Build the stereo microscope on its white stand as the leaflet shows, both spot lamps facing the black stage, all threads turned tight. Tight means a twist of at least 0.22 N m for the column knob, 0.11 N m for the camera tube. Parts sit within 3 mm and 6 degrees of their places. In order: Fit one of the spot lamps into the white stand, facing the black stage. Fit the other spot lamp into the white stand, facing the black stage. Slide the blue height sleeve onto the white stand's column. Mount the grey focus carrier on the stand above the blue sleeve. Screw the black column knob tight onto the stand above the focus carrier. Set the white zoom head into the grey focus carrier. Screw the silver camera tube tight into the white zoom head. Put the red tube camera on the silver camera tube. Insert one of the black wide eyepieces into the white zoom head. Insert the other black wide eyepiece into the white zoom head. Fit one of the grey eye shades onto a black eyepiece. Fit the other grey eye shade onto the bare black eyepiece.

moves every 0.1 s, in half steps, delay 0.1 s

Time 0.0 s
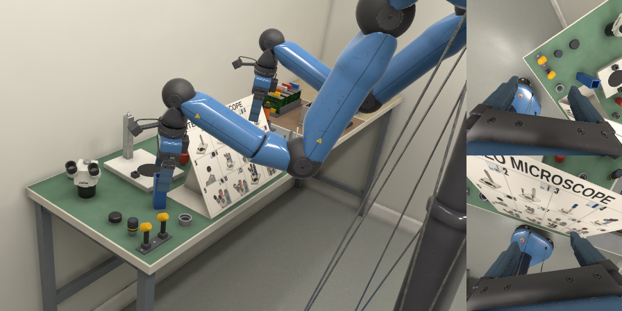C527 R533644609491600501511500599094e611613589 L473656518487599508481489598094e556626506

hold
R511492518506500507500 L504506499500488500500
R528478547515502519500 L510514498501466498500
R545466571521502528500 L518522498503446495500
R553458590527502534500 L524526498503432495500
R560454598532504537500 L526530498503426495500
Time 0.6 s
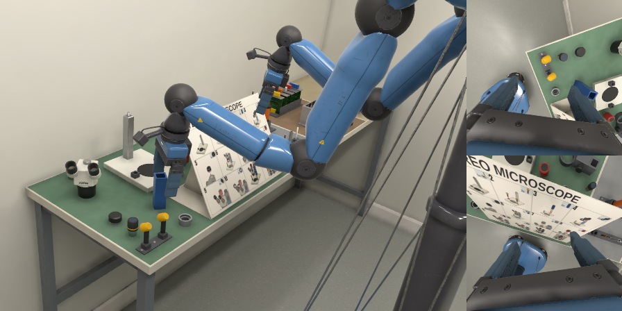C527 R541638623472595516513487598094e624620589 L477661518488599505446489583094e560627506

R560452600532504539500 L524532496503424495500
R558450599532502539500 L523532494502422493500
R557450597532504537500 L523532494502422493500
R549456581527504533500 L522534497505422495500
R538466561521502526500 L524534498505422495460
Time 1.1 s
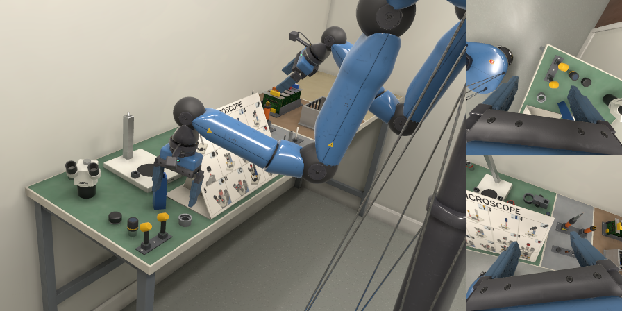C527 R557624649443571542525466591094e645627587 L483670516491600500403492524094e566628505

R523480535514502515500 L524532498502424493460
R508492515 L524532496502422493460
L522532497503424495500
L522532499503426495460
L520526499503438495467
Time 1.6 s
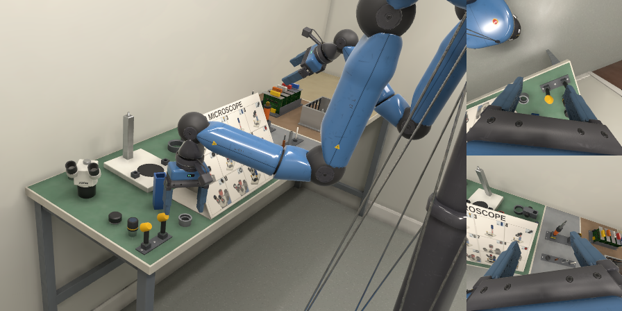C527 R560622654439564547528462588094e648628586 L490680516498600499412497453063e570629505

R502500500 L516518498503454497500
L510510498501472498500
hold
L500500500500498500500
hold
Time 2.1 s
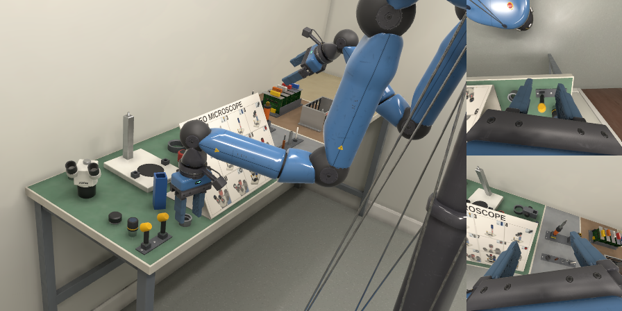C527 R560622654439564547528462588094e648628586 L492682515500600500425499433044e571629505

hold
B502499501
B506498504
B512495508
B518493511
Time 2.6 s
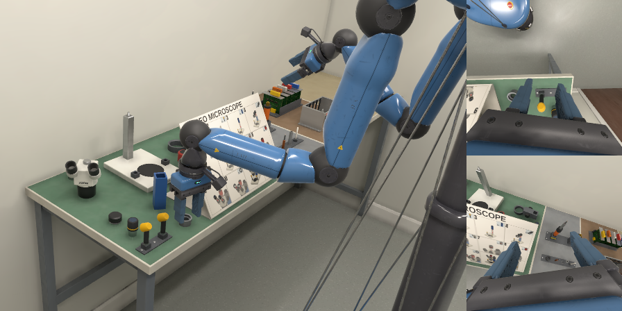C527 R558621655439564546527462589094e647628588 L491682516499600500426500432044e571629506

B523491514
B528490517
B531488520
B534487521
B535487522
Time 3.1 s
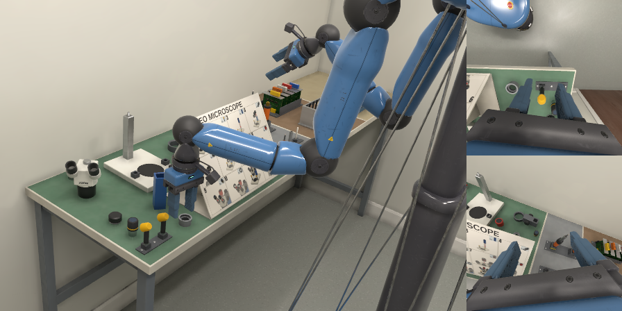C527 R543622666436564542521462590094e636628605 L486682522500600500431499428044e566629518

B536487523
B535487523
B534487522
B532488520
B529489518
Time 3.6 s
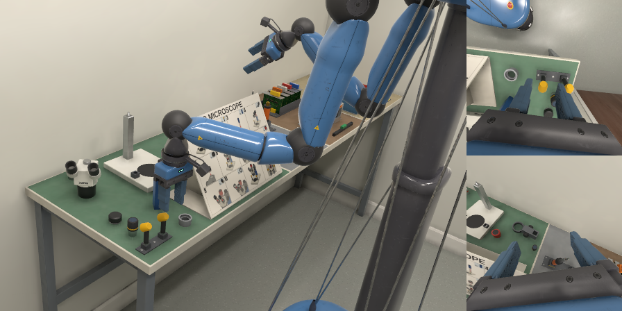C527 R523622677432564536513462592094e621628624 L478682529500600500437499422044e558629531

B525491515
B520493512
B514495509
B508497506
hold
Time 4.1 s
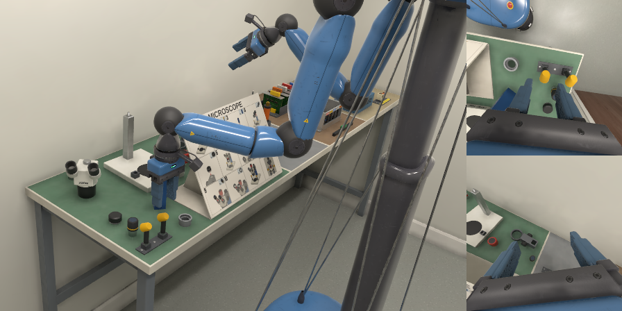C527 R512622682431565533509463592094e613628633 L474682532500600499441499419044e554629537

hold
hold
hold
hold
hold
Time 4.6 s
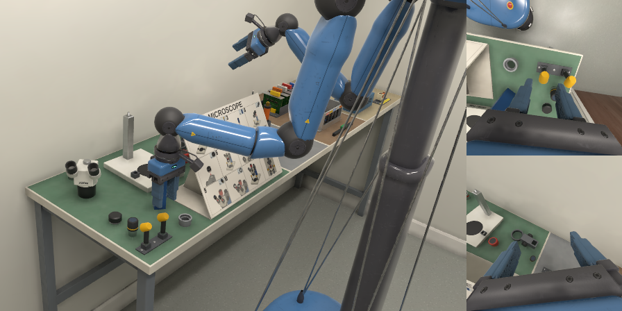C527 R513622681431564533509462592094e613628632 L475682531500600500441500419044e554629537

hold
hold
hold
L502502498
L500522498
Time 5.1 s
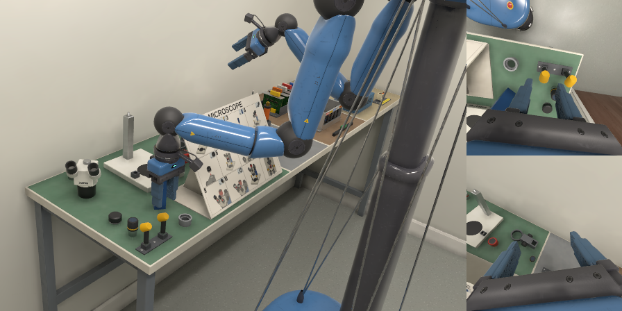C527 R512622681431564533509462592094e613628633 L475683531500600500441499419044e554629537

L500544500
L500550500
L500550500
L500544498
L500536498502498500460
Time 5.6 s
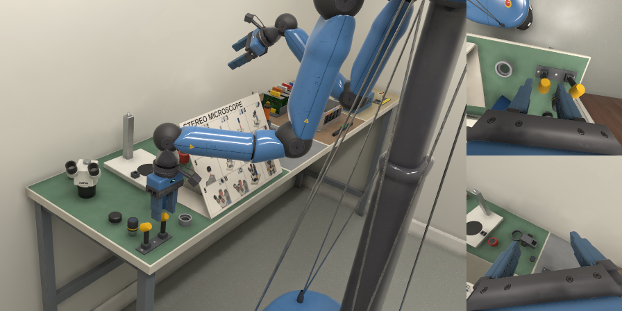C527 R512622681431564533509462592094e613628633 L474695531500600500441500419044e554629537

L500522500502498500460
L500508500500500500460
L500502500
L500500500500500500462
hold
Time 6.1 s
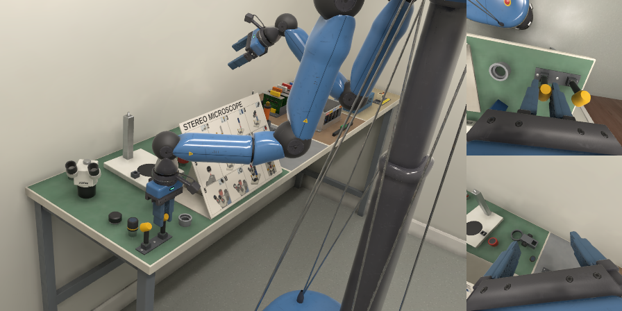C527 R512622681431564533509462592094e613628633 L474699531500600500441500419022e553629537

hold
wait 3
L500478502
L498456506498498502500
L479446527498480502500
L458448552500460500500
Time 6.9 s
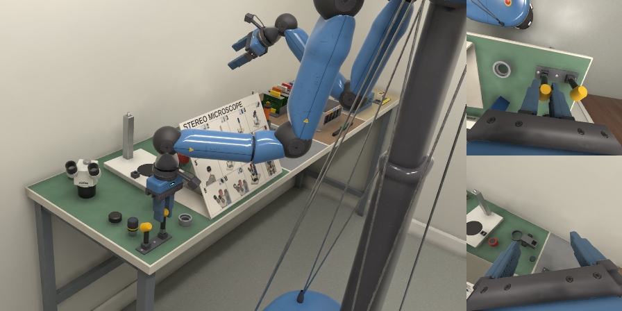C527 R512622681431564533509462592094e613628633 L474693532499600500444499417022e553629537

L439460574502448500500
L427476589502440500500
L423480595500436500500
L423478597500434500500
L431480600502434500500
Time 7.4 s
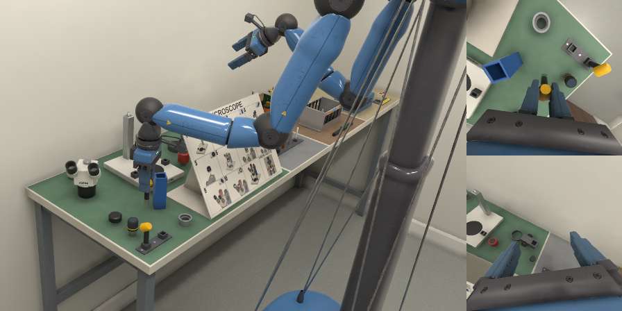C527 R512622681431564533509462592094e613628633 L455684555500600499495499400022e532623544

L444482604502434500500
L464486613502434502500
L488492618502434502500
L514500620500434500500
L534504617500438500500
